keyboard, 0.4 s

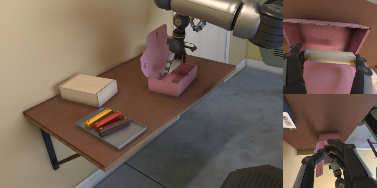R 266 483 1555, -30 82 -49, 86 1 -51, 0, tips 0 -8 145, 23 2 146, 0 6 147, -23 2 146. L 112 581 1292, -17 98 9, -53 -1 -85, 126, tips 0 77 144, 23 -80 144, 0 -72 145, -23 -80 145. Base. Camera 695, -4 49 87, 100 8 0

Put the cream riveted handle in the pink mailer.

L> d5 f2 w11 x10
